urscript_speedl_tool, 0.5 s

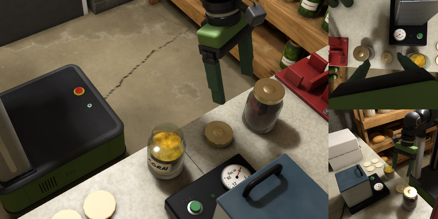R 157 577 534, 25 95 -21, -65 0 -76, 90. Camera 759, 3 78 63, 100 -3 0

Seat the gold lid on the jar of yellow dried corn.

speedl(in_tool([-0.033, 0.001, 0.094, 0.00, 0.00, 0.00]), a=5)
rq_move(46)
